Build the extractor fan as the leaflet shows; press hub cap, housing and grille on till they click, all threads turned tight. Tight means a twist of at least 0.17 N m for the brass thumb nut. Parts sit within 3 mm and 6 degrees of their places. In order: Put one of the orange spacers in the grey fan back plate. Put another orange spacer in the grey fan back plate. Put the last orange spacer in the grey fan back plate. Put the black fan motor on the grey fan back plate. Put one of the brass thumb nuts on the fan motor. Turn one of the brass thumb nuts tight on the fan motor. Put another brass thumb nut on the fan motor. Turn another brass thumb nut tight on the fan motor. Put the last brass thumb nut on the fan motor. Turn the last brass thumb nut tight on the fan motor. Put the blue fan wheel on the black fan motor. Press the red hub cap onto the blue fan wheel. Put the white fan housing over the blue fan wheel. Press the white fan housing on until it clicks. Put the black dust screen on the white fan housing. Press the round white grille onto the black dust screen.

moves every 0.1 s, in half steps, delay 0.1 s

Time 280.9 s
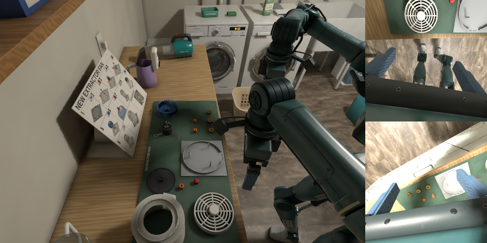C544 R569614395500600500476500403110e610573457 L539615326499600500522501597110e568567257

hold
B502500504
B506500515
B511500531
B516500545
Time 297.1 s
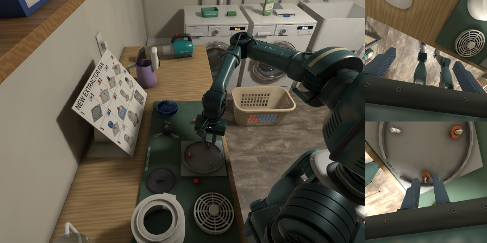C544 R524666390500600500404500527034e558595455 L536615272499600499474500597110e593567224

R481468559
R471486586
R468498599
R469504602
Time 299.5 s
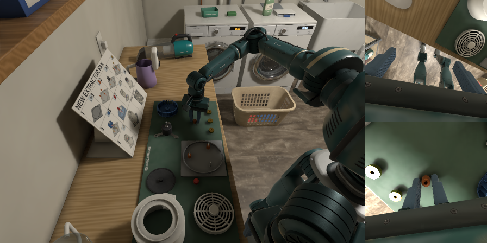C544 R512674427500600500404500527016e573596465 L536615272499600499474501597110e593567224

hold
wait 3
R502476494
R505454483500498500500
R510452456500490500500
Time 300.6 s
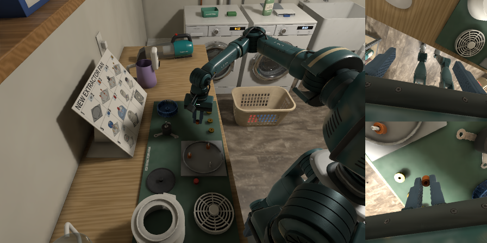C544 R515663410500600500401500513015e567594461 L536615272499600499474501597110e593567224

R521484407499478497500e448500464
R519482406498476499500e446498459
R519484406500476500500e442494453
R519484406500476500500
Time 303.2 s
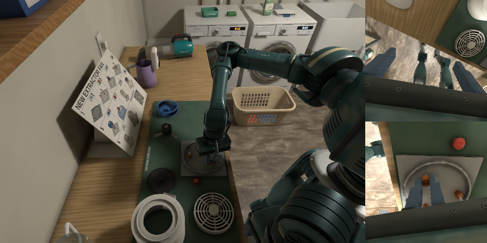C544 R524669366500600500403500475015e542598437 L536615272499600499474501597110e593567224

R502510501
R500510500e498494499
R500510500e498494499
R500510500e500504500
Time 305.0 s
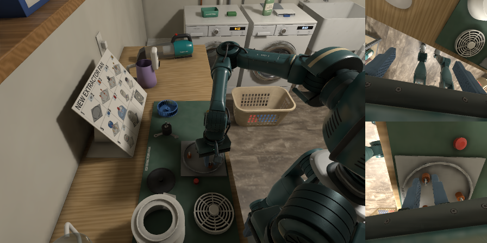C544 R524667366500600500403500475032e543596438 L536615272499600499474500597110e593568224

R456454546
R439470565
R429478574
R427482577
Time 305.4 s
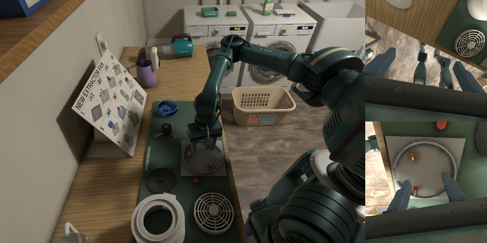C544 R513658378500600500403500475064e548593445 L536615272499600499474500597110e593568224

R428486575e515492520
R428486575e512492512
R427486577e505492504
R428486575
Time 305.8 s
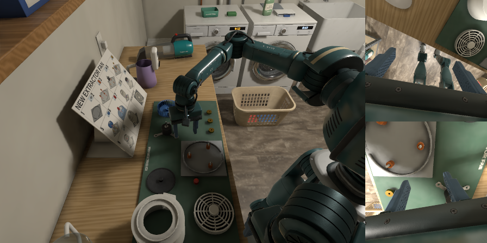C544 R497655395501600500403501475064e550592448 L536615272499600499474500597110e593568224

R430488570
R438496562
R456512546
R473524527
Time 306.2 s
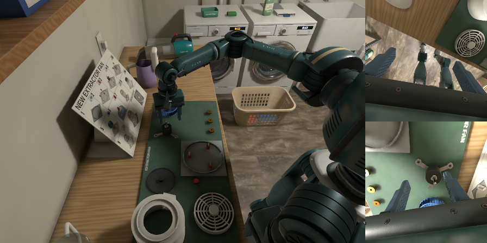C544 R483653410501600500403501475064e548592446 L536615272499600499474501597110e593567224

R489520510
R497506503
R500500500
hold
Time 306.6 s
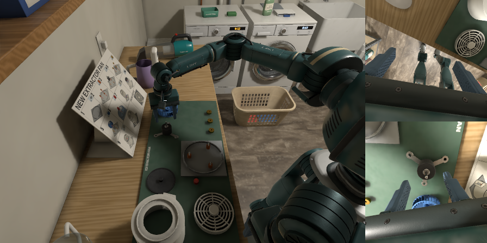C544 R481656412501600500403501475064e548593445 L536615272499600499474501597110e593567224

R501504498
R500526500
R499548502
R499552502
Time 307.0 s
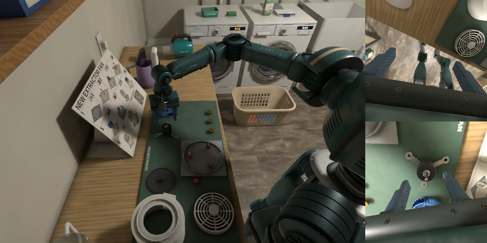C544 R481662412501600500403501475064e548595445 L536615272499600499474501597110e593567224

R500548500
R500542500
R500536500499500502471
R498522499
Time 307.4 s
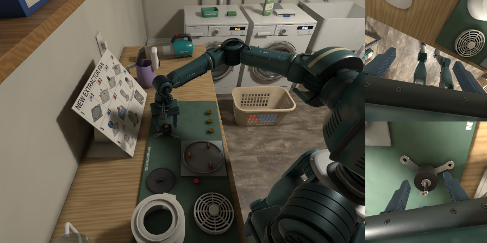C544 R481671412500600500403500475062e547598444 L536615272499600499474501597110e593567224

hold
hold
hold
hold
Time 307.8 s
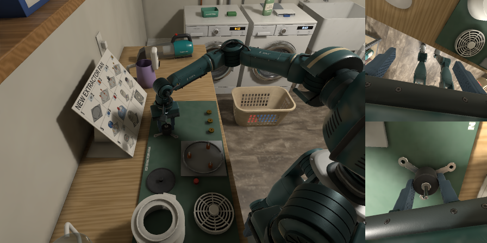C544 R481672412500600500403500475043e547599444 L536615272499600499474501597110e593567224

hold
R510476491500500500490
R522454479500504500500
R544448458500514500500
R566458439500526500500e515476520
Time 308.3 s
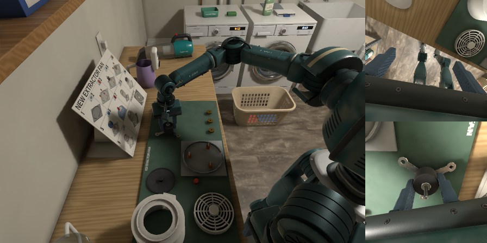C544 R486665407500600500402500480043e549596446 L536615272499600499474501597110e593567224

R576466431498530499500
R579472428498528499500
R579476428501526498500
R578478427501526498500
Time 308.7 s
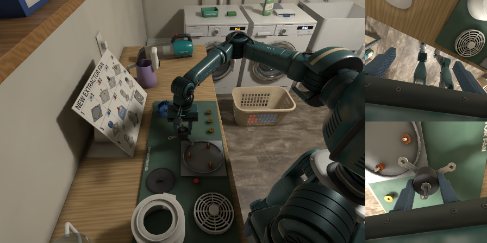C544 R503659392499600500400499501043e551593449 L536615272499600499474501597110e593567224

R574484430498528499500
R566492439498528499500
R547512457
R526526474501506498500
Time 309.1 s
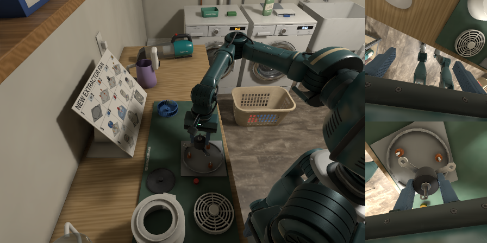C544 R516658379499600500402499518043e549593446 L536615272499600499474501597110e593567224

R511522490
hold
hold
hold
R500500500
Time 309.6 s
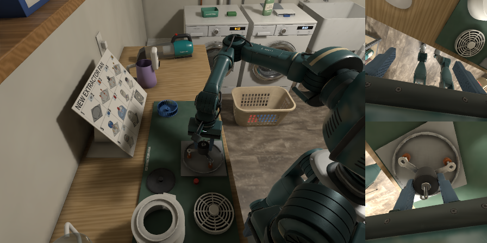C544 R518661377500600500402500520043e548594445 L536615272499600499474501597110e593567224

R501504498
R501508498
R500510500
R500510500
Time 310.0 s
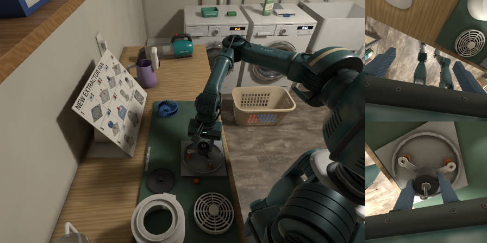C544 R518663377500600500402500520043e548595445 L536615272499600499474501597110e593567224

R500508500
R500508500
R500508500
R500508500
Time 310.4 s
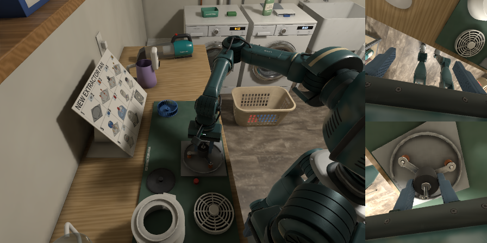C544 R518665377500600500402500520043e548596445 L536615272499600499474501597110e593567224

R500510500
R500508500
hold
hold
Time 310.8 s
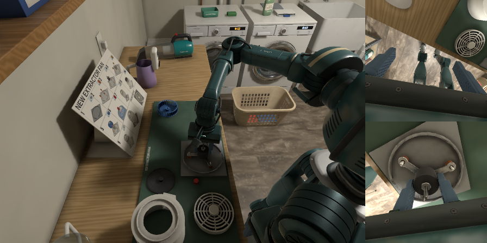C544 R518667377500600500402500520043e548597445 L536615272499600499474501597110e593567224

R502502501500500500511
hold
hold
hold
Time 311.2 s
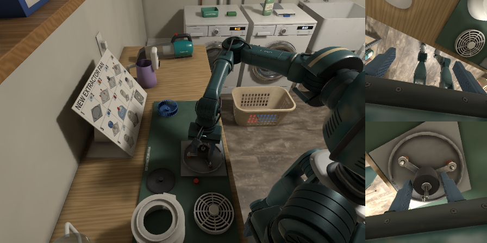C544 R518667377500600500402500520054e548597445 L536615272499600499474501597110e593568224

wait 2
R500482500e501486503
R500460500
R502436501
R502420505500496500488
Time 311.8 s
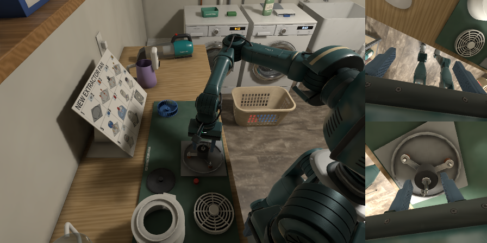C544 R518659377500600500402500520054e548593446 L536615272499600499474500597110e593567224

R506430522500480500500
R513456541500462500500
R522494560500436500500
R526524575500414500500
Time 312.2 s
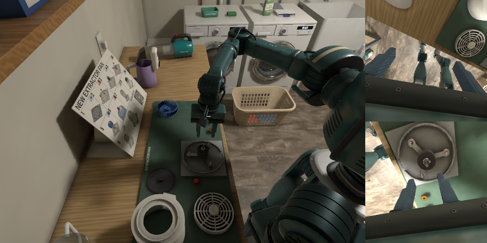C544 R521649386499600499400499490042e556591453 L536615272499600499474500597110e593567224

R529542584501404498500
R528548586502402501500
R526550581502404501500
R525548572502410501500
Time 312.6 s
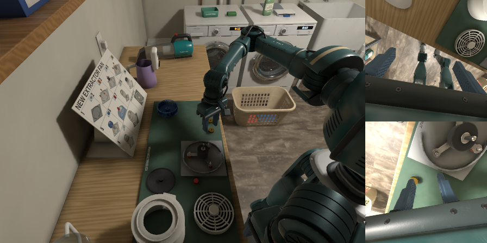C544 R527659404500600499432500426042e572593464 L536615272499600499474500597110e593567224

R519548552500440500500
R511546531500474500500
R504530515501492498500
hold
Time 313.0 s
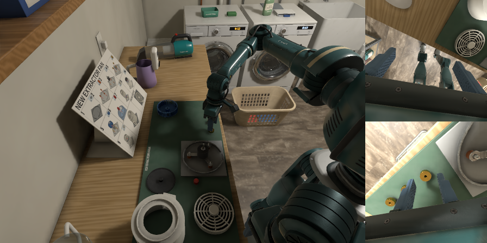C544 R530668412501600499456500410042e578594467 L536615272499600499474500597110e593567224

hold
hold
hold
R498514499
R496528498
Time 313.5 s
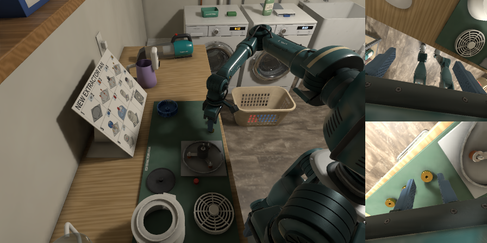C544 R530669412501600499456500410042e578594467 L536615272499600499474501597110e593567224

R498530499
R500526500500500500474
R500514500
R500504500501500503500
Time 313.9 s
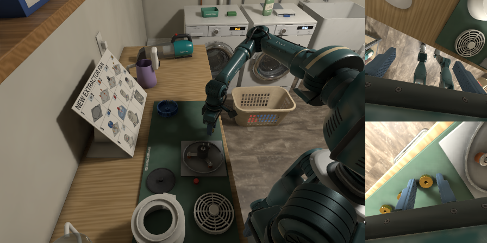C544 R530675412501600500456500410030e576595466 L536615272499600499474501597110e593567224

hold
R500500500500500500500
hold
hold
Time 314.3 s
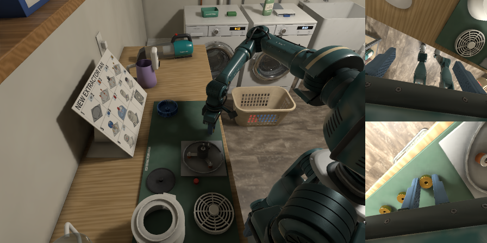C544 R530675412500600500456500410024e576595466 L536615272499600499474501597110e593567224

R500500500500500500490
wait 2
R498480495
R496458485500496500500
R493452466500472500500
R490456448500446500500
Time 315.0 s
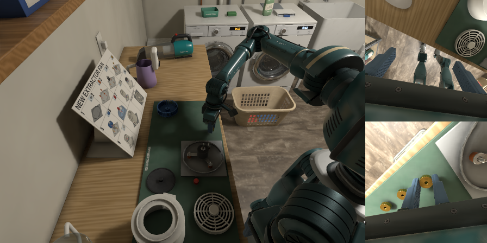C544 R529669410500600500460500409024e575595465 L536615272499600499474501597110e593567224

R487462435500430500500e447492472 Le502500501
R485466430500424500500
R484476436500430500500
R489492445500442500500
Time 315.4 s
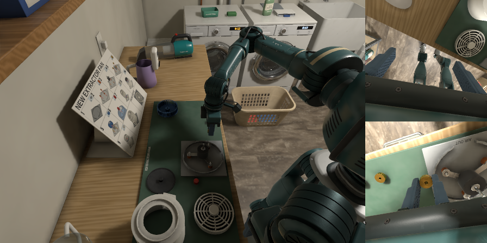C544 R526660395500600500512500401024e562593458 L536615272499600499474501597110e593567224

R494512465500466500500
R495524481
R500518491
hold
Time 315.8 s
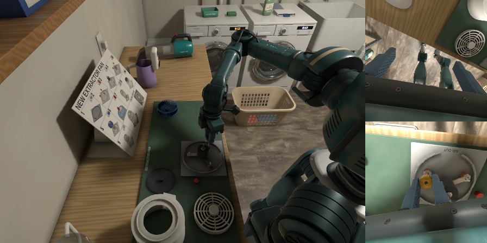C544 R524663388501600500532500405024e557594454 L536615272499600499474501597110e593567224

R500500500
hold
hold
R500504500
R502508501
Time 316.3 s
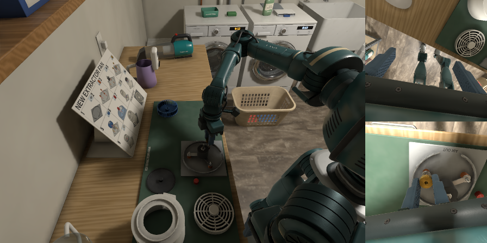C544 R524664388501600500532500405024e557594454 L536615272499600499474501597110e593567224

R502510501
R500510500
R500510500
R500510500
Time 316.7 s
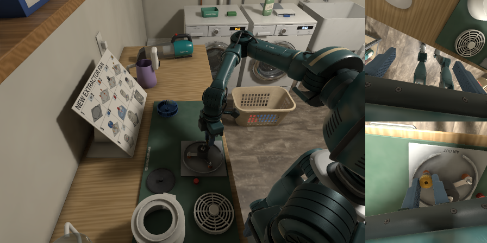C544 R524666388501600500532500405024e557595454 L536615272499600499474501597110e593567224

R500510500
R500510500
hold
R500504500
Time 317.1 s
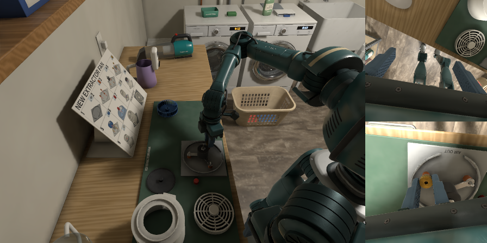C544 R525667388501600500532500405024e557596454 L536615272499600499474500597110e593567224

hold
hold
R500504500500546500500
R500504500500596500500
R500502500500614500500e500500500
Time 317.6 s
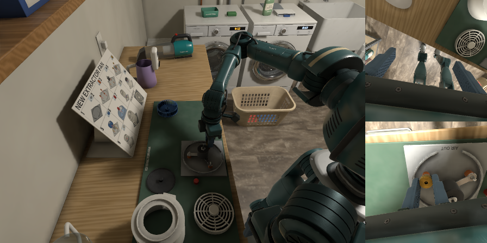C544 R525668388500600500498500400024e557596454 L536615272499600499474500597110e593567224

R500502500500610500500
R500502500500582500500
R500502500500554500500
R500502500500542500500
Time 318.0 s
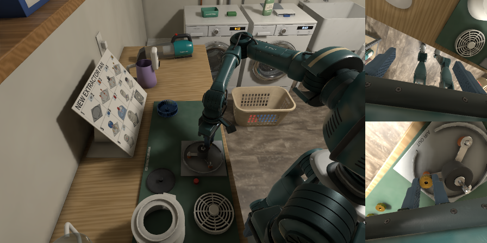C544 R525668388500600500439500421024e557596454 L536615272499600499474500597110e593567224

R500502500500538500500
R500502500500538500500
R500502500500544500500
R500502500498570499500e500496500
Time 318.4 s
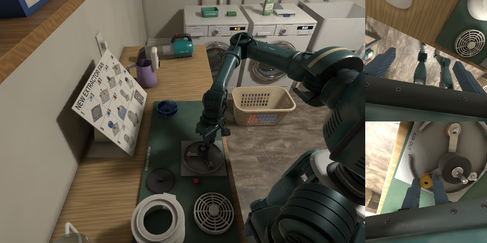C544 R525668388500600500418500443024e557597454 L536615272499600499474500597110e593567224

R500502500498598499500
R500502500500612500500
R500500500500614500500
R500500500498614499500
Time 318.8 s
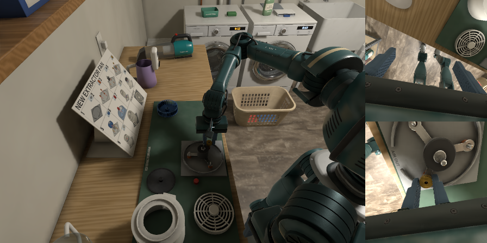C544 R524668388500600500402500519024e557597454 L536615272499600499474501597110e593567224

R500500500498614499500e500496500
R500500500500614500500
R502500501501608498500
R502500501499582497500
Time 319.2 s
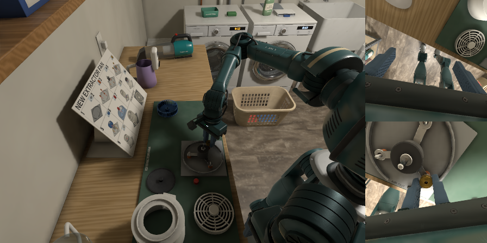C544 R524668388499600500449500586024e557597454 L536615272499600499474501597110e593567224

R500500500498554499500
R500500500500540500500
R500500500500538500500
R500500500498538499500
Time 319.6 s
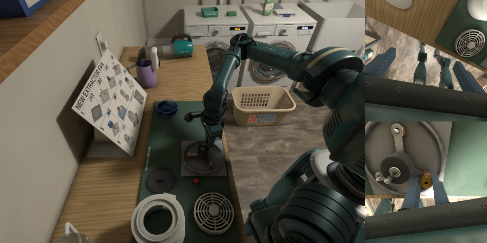C544 R525668388500600500483500599024e558598454 L536615272499600499474501597110e593567224

R500500500500542500500
R500500500498568499500
R500500500498598499500e500496500
R500500500501612498500
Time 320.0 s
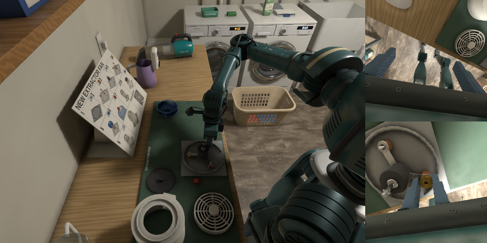C544 R525668388500600500535500594024e558598455 L536615272499600499474501597110e593567224

R500500500499614497500
R500500500498612499500
R500500500500612500500
R500500500500614500500
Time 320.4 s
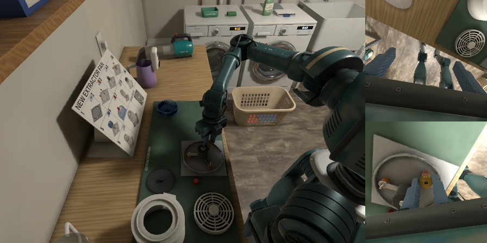C544 R525668388500600500594500535024e558599455 L536615272499600499474501597110e593567224

R500500500500606500500e497498497
R500500500500566500500
R500500500500524500500
hold
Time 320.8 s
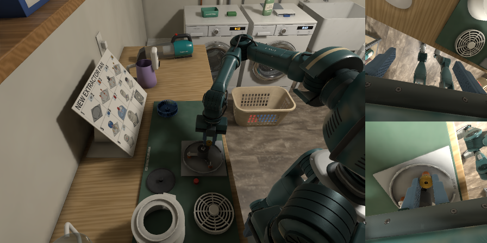C544 R525668388500600500599500484024e558599455 L536615272499600499474501597110e594567224

hold
R500500500500500500510
R500500500500500500505
R500500500500492500500
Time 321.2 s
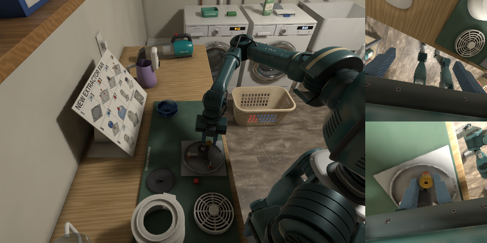C544 R525668388500600500599500484033e558599455 L536615272499600499474501597110e594567224

R500500500500450500500
R500500500500406500500
R500500500500388500500
R500500500500384500500
